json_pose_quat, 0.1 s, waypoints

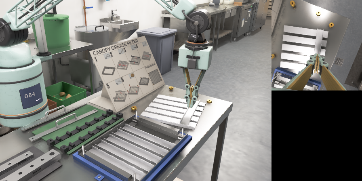R 967 261 943, 0 0 -100, 98 22 0, 0. Base. Camera 1357 -640 1422, -56 73 -41, 79 61 0
{"arm": {"position": [0.967, 0.261, 0.943], "rotation": [0.001, 0.626, 0.780, 0.001], "gripper": 0.000}, "base": [0.000, 0.000, 0.000]}

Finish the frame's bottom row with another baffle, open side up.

{"arm": {"position": [0.966, 0.261, 0.915], "rotation": [0.000, 0.631, 0.776, -0.002]}}
